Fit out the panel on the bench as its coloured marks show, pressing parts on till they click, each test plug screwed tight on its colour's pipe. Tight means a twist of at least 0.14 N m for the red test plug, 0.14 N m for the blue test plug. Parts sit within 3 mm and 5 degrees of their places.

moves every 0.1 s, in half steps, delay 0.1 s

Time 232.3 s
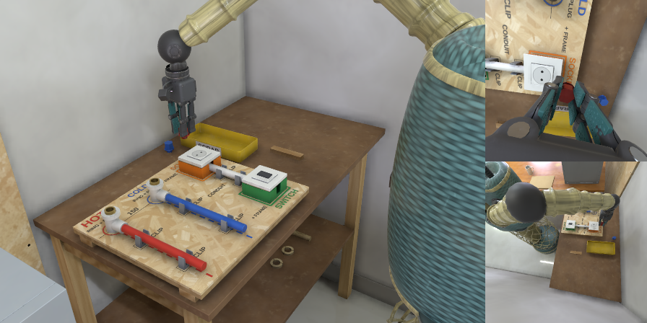C530 R453642552500600500426500567021e555521559

R452500397500486500500e451504454
R453500399498484501500e451506451
R452498401500484503500e451508451
R453500399501486502500e453512450
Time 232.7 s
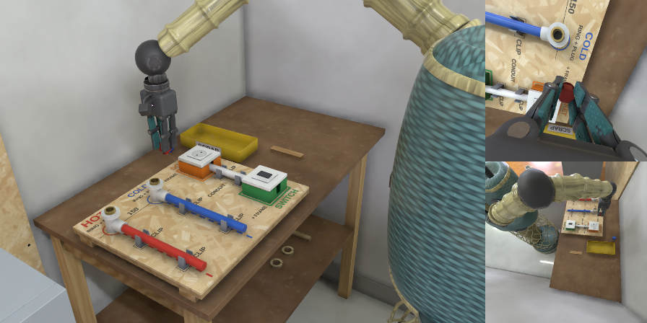C530 R442642528500600500418500557021e542523546

R453500399500486500500e450512447
R453500399498484501500e452514446
R453498399498484501500e454516445
R454500400500486500500e452522443
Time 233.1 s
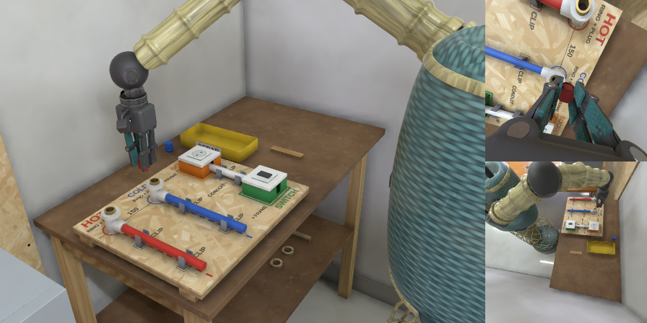C530 R431642505500600500412500547021e531526534

R452500401500486500500
R454504403498486501500
R459508411500486503500
R471512435500490503500
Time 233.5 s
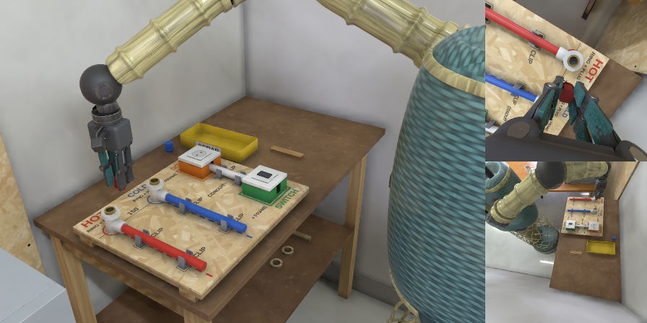C530 R423643487500600499408500539021e523530524

R481514459500494500500
R492510481
hold
hold
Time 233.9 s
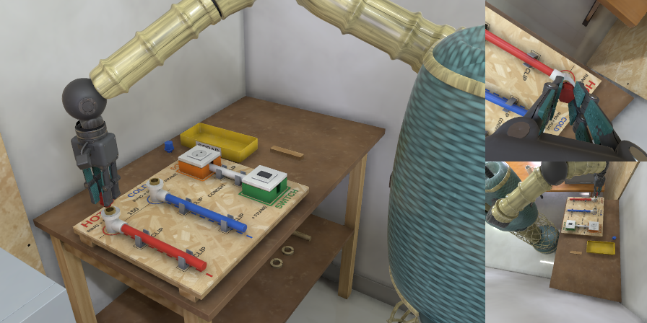C530 R418645476500600500406500534021e518534517

hold
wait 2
R501500502
R501502502
R501502502
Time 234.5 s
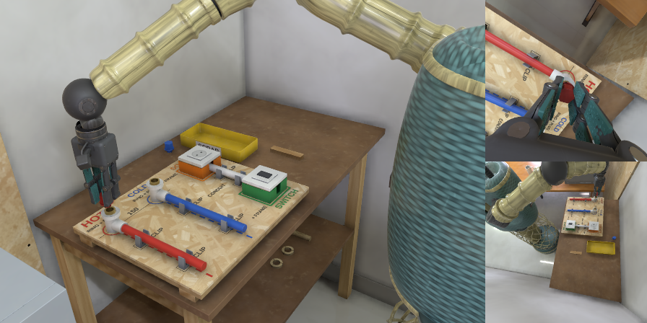C530 R418645477500600500406500534021e518534517

hold
hold
R501502502500498500500
R502506503498496501500
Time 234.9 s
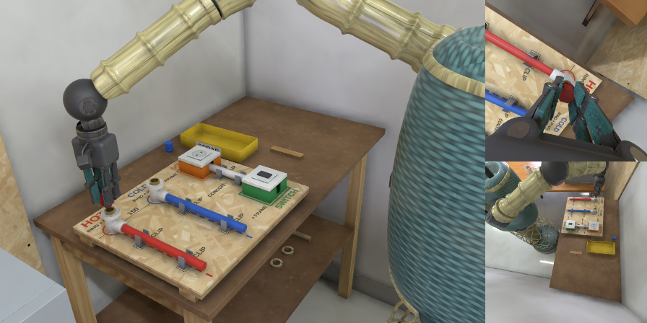C530 R418646477500600500406500534021e518534517

R502508503
R501508502
R500508500
R499512498
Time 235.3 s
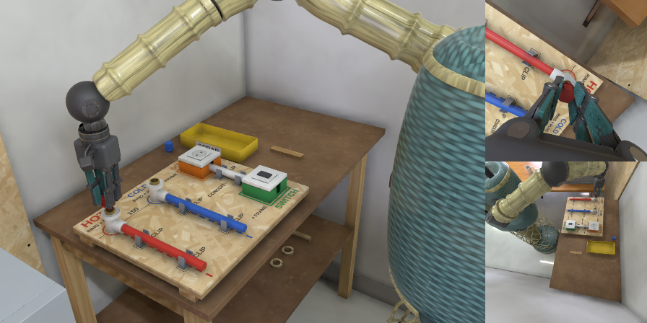C530 R419648477499600499405500532021e518535518

R500514500
R500512500e496512505
R500508500500500500500
hold
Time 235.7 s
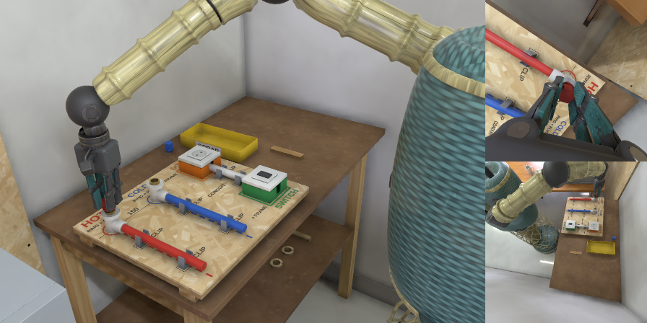C530 R419650477500600499405500532021e518536518

hold
R500506500500516500500
R500506500500536500500
R500504500500564500500
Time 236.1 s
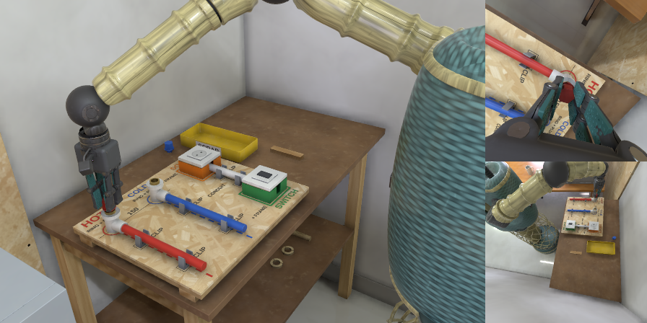C530 R419650477500600499408500540021e518536518

R500504500500590500500
R499504498500602500500e498472452
R499504498500606500500
R499504498500606500500
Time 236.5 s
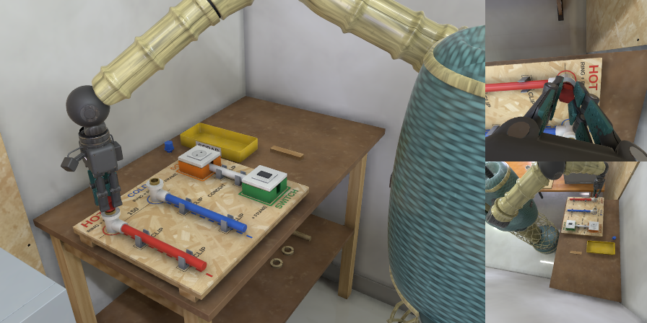C530 R419650477500600499452501588021e517531510

R499504498502606499500e498480445
R499502498500604500500
R499502498500602500500e499484450
R499502498502600499500e499492467
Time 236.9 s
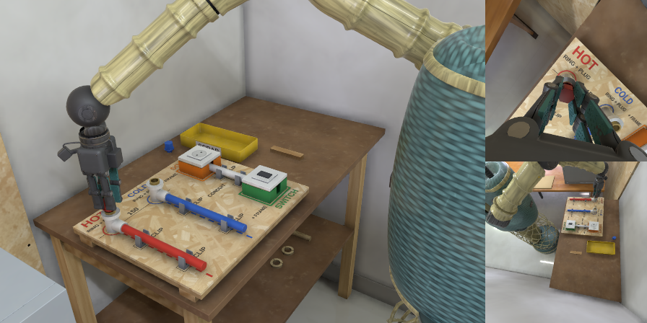C530 R419650478500600499537501593021e517526496

R499502498500594500500e500498490
R499502498500592500500e499500491
R499502498500592500500e499500496
R499502498500590500500e499502506
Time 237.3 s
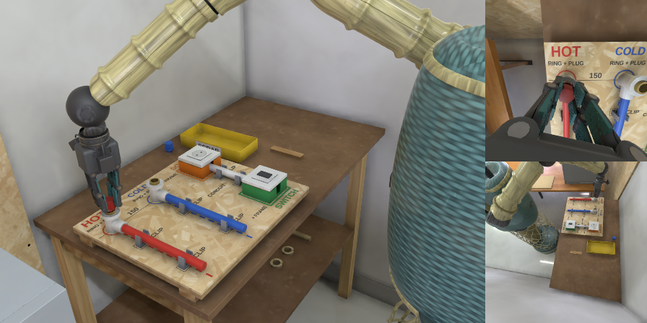C530 R419650478500600499588501547021e517525494

R499502498500590500500e500502503
R499502498500590500500e500502500
R499502498500592500500e500502500
R499502498500592500500e500502503
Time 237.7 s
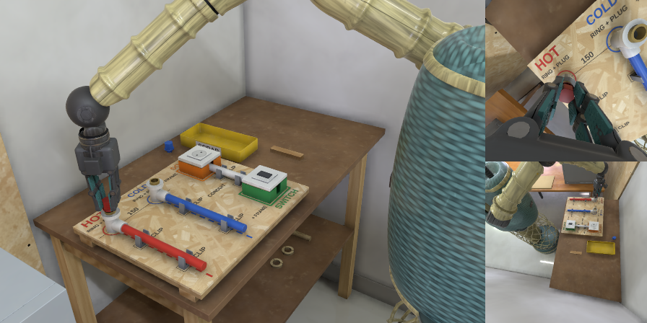C530 R419650478500600499599500490021e517525494

R499502498499590498500e499504506
R499502498497590500500e500500500
R499500498498570501500e499500498
R499500498500534500500
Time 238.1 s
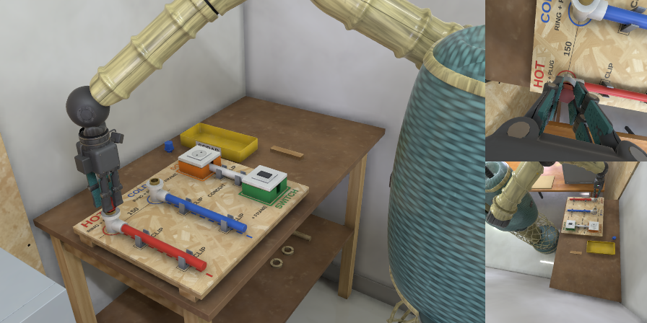C530 R419650478500600499572500431021e517525494

hold
hold
R499500498498500501515
hold
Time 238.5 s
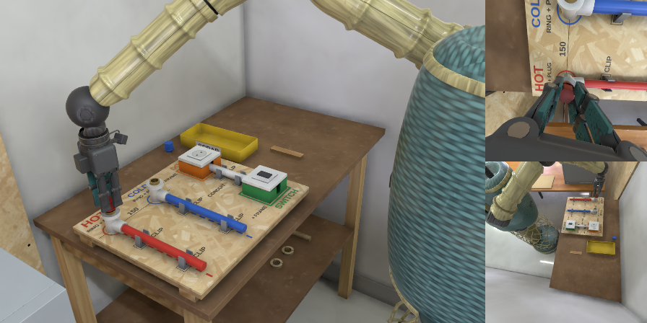C530 R419650478500600499566499425022e517525494

hold
hold
R502500499500498500500
R503500500500484500500
R501498502500466500500
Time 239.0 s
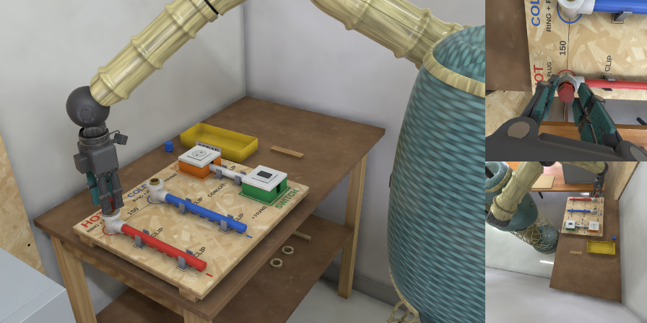C530 R418650477499600499566499425036e517525494

R500498503502436499500e499514540
R500500500500410500500
R500500500500398500500
R500500500500396500500e501526553
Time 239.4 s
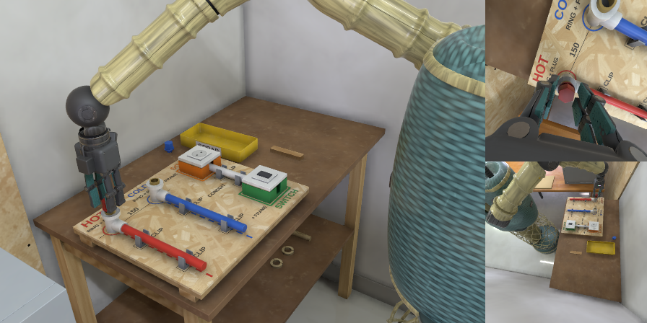C530 R419650478500600499595500470036e517528504

R500500500500396500500
R501502502500396500500e501530553
R500500500500396500500
R502500499500396500500e501532546
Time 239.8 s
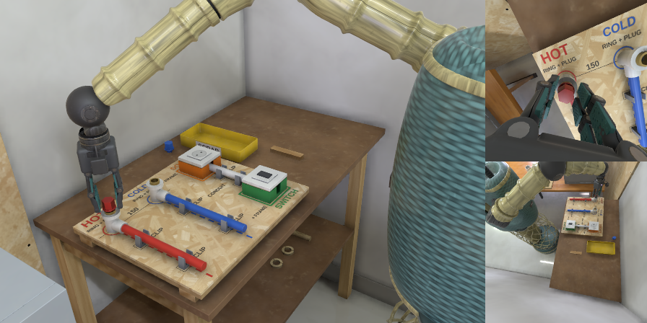C530 R419650478500600499588501547036e517534515

R500502500500396500500
R500502500500396500500e500534539
R500500500500396500500
R502500499500396500500e500534534
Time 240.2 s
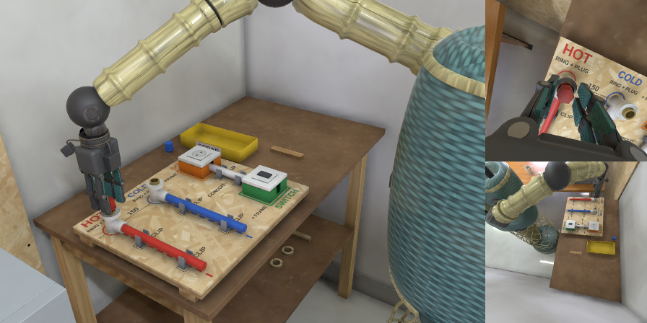C530 R418650478500600499530501596036e518541524

R502500499500396500500
R499502498500396500500e500536532
R500500500500396500500
R500500500500396500500e500532524
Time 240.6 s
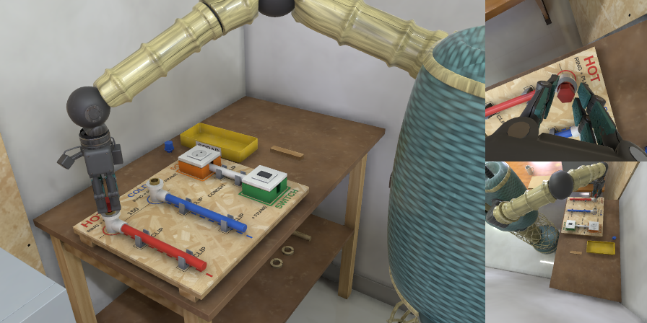C530 R418650478500600499453501588036e518549531

R502500499500398500500
R502502499500396500500e499530520
R499500498500396500500
R500500500500396500500e497532517
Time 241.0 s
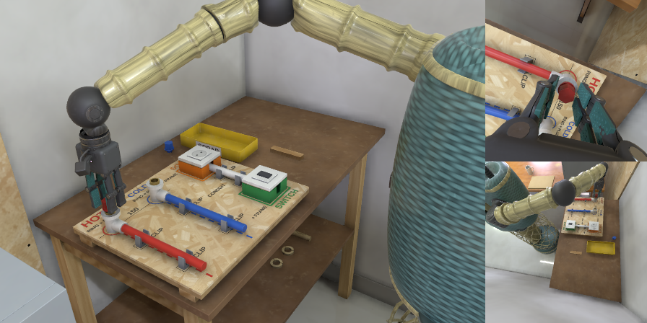C530 R419650478500600499408500539036e518553534

R500500500500396500500
R500500500500396500500e502528516
R502500499500396500500
R502502499500394500500e499528513
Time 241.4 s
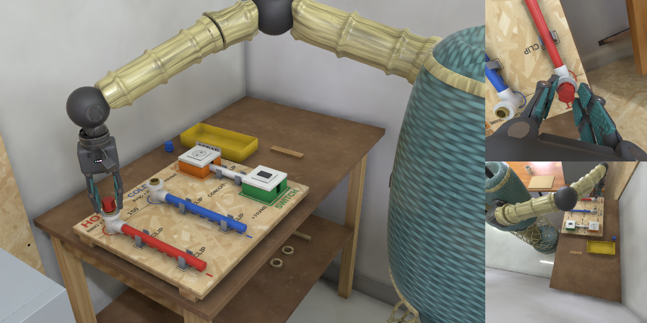C530 R418650478500600499407499463036e518559537

R500500497500394500500
R500502500500402500500e500524510
R500498500500440500500
hold
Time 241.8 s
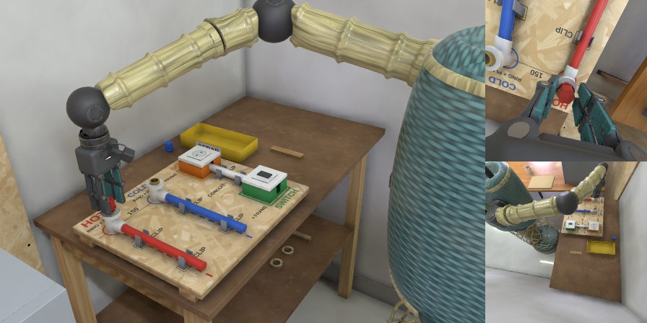C530 R419650477500600499464499407036e518565540

hold
R500500500500500500478
hold
hold
